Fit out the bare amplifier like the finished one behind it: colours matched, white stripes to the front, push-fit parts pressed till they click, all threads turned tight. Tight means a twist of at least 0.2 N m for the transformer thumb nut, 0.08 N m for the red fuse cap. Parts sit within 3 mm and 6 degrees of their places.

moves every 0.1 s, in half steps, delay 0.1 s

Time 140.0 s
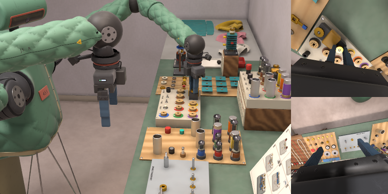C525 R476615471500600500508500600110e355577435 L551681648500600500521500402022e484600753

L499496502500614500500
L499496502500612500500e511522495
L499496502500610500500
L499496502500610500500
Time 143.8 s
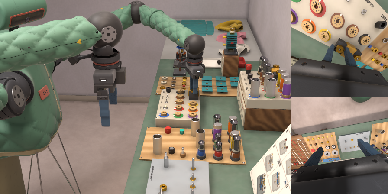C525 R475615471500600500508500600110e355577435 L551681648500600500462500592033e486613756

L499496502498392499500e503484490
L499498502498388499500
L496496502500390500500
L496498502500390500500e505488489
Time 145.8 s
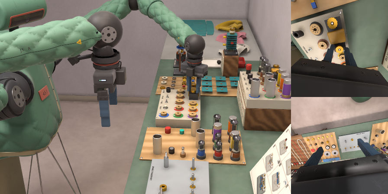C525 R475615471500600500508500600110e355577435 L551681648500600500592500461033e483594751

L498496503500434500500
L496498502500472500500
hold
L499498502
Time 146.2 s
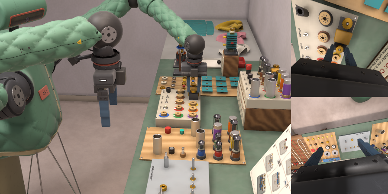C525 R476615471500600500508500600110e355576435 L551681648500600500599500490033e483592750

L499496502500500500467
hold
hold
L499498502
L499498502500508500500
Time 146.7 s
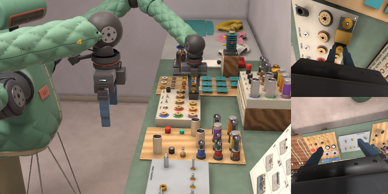C525 R476615471500600500508500600110e355577435 L551681648500600500600500490022e483592750

L499498502500544500500
L499498502500584500500e510522500
L499498502500606500500
L499498502500610500500e511524498
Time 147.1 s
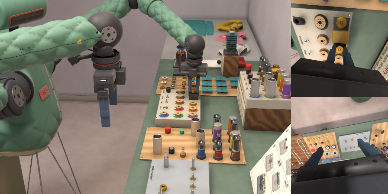C525 R476615471500600500508500600110e355577435 L551681648500600500588500453022e484595751

L499498502500610500500
L499498502500610500500
L499498502500610500500e510524500
L499498502500610500500
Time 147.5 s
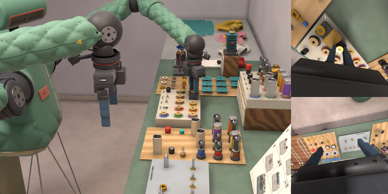C525 R476615471500600500508500600110e355577435 L551681648500600500530500405022e484600753

L499498502500612500500
L499498502500610500500e511526498
L499498502500612500500
L499498502500612500500e511520495
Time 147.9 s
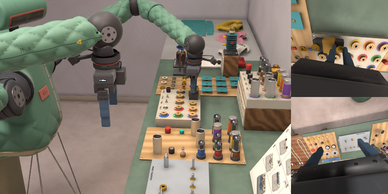C525 R476615471500600500508500600110e355577435 L551681648500600500454500411022e485604754

L499498502500612500500
L499498502500610500500
L499498502500612500500e510518493
L499498502500612500500
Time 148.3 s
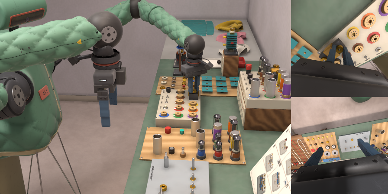C525 R476615471500600500508500600110e355577435 L551681648500600500404500471022e485608755

L499498502500610500500
L499498502500612500500e510522497
L499498502500612500500
L499496502500610500500e509516494
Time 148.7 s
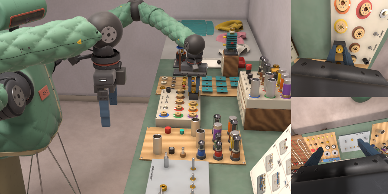C525 R476615471500600500508500600110e355576435 L551681648500600500412500548022e486611756

L499496502500610500500
L499496502500610500500e509512491
L499496502501612498500
L499496502501612498500
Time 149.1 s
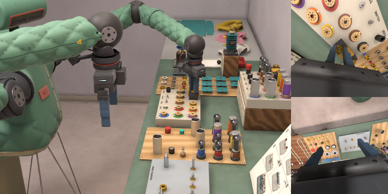C525 R476615471500600500508500600110e355577435 L551681648500600500471500596022e486614757

L499496502500610500500e509516494
L499496502500612500500
L499496502500610500500e507508493
L499496502500604500500
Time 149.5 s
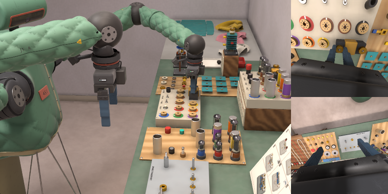C525 R475615471500600500508500600110e355577435 L551681648500600500547500588022e486616757

L499496502500568500500
hold
hold
L499496502500500500500
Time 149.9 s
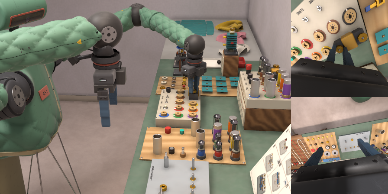C525 R476615471500600500508500600110e355577435 L551681648500600500577500563022e487617757

L499496502500500500511
hold
hold
hold
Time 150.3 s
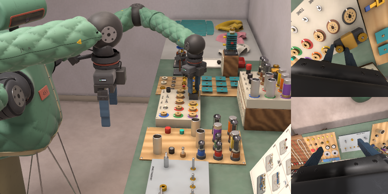C525 R476615471500600500508500600110e355577435 L551681648500600500577500563033e487617757

L497498500500492500500
L497498500500456500500
L498498503500418500500e504490491
L498498503500396500500
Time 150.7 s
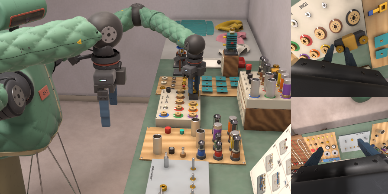C525 R476615471500600500508500600110e355577435 L551681648500600500556500583033e487616757

L499496502500388500500
L499496502500388500500e505494493
L499498502501390498500
L498498503501388498500e504486491
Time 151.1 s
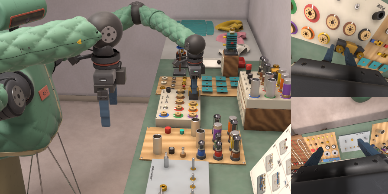C525 R476615471500600500508500600110e355577435 L551681648500600500481500598033e486614756

L496500502498390499500
L499496502498390499500e503488492
L499496502500390500500
L499496502500390500500e505484486
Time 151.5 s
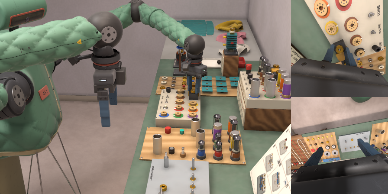C525 R475615471500600500508500600110e355576435 L551681648500600500417500556033e486611756

L497500500500390500500
L499498502498388499500
L498496503498388499500e504488491
L498496503500388500500
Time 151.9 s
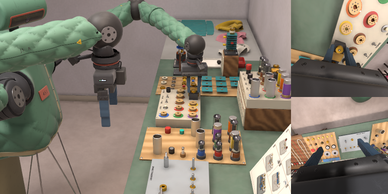C525 R476615471500600500508500600110e355577435 L551681648500600500402500481033e485608755

L499496502500392500500e505484486
L499500502500388500500
L499496502500390500500e504484488
L498498503500388500500
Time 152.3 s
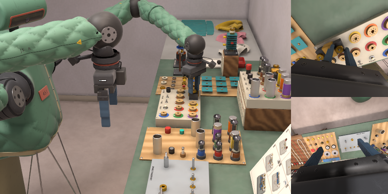C525 R476615471500600500508500600110e355577435 L551681648500600500444500417033e485604754

L498496503501390498500e504482488
L496498502501390498500
L497496500500388500500e503480485
L499498502498390499500
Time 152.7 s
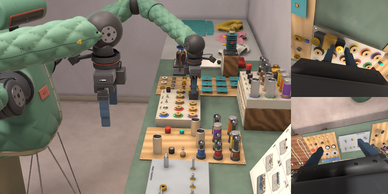C525 R475615471500600500508500600110e355577435 L551681648500600500518500402033e485600753

L499496502500388500500e502480487
L499498502500390500500
L499498502500388500500e504476481
L498498503500388500500
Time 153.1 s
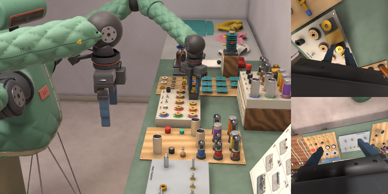C525 R476615471500600500508500600110e355577435 L551681648500600500583500444033e484595751

L498496503500396500500
L499496502500432500500
L499498502500474500500
hold
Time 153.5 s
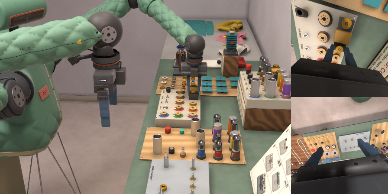C525 R475615471500600500508500600110e355577435 L551681648500600500599500490033e483592750

hold
L497498500500500500467
hold
hold
hold
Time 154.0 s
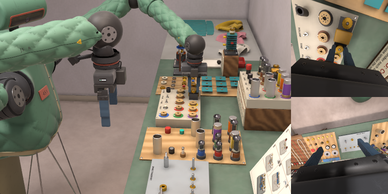C525 R475615471500600500508500600110e355577435 L551681648500600500599500490022e483592750

L498496503498508499500
L499496502498544499500e507510497
L499496502500584500500
L499496502500606500500
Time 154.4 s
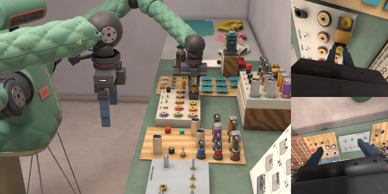C525 R476615471500600500508500600110e355577435 L551681648500600500596500471022e484594751

L499496502500612500500e510528503
L499496502500610500500
L499496502500610500500
L499496502500612500500e510524500
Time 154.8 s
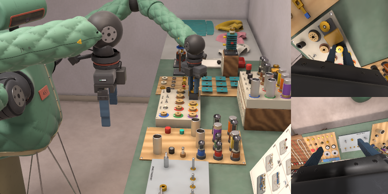C525 R476615471500600500508500600110e355577435 L551681648500600500548500412022e484599753

L499496502500612500500
L499496502500612500500
L499496502500610500500e510522497
L500496500500610500500
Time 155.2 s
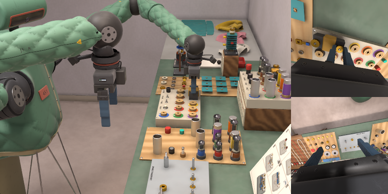C525 R476615471500600500508500600110e355577435 L551681648500600500471500404022e485603754

L500496500500612500500e510520497
L500496500500612500500
L500496500500610500500e508520499
L500496500500610500500
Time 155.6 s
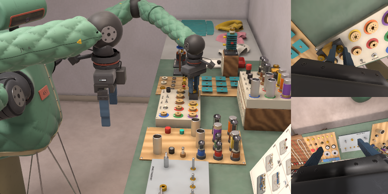C525 R476615471500600500508500600110e355577435 L551681649500600500412500452022e485607755

L500496500500614500500e509516494
L500496500499610502500
L498496499499612502500
L497496500499610502500e508518496
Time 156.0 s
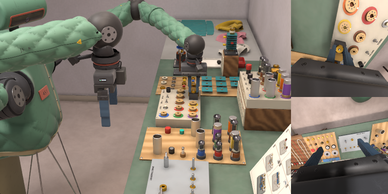C525 R475615471500600500508500600110e355577435 L551681649500600500404500528022e486611756

L497496500499612502500
L497496500500612500500
L497496500500612500500e508518496
L497496500500612500500
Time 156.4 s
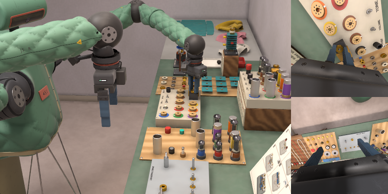C525 R476615471500600500508500600110e355577435 L551681649500600500452500588022e486614756

L497496500499612502500e508516496
L497496500499612502500
L497496500499612502500e507510493
L497496500500612500500
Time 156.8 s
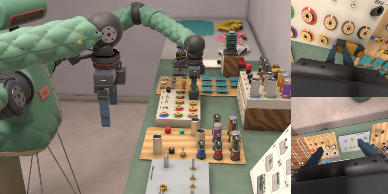C525 R476615471500600500508500600110e355577435 L551681648500600500528500596022e487616757

L497496500500606500500
L499496502500566500500
L499496502500528500500
hold
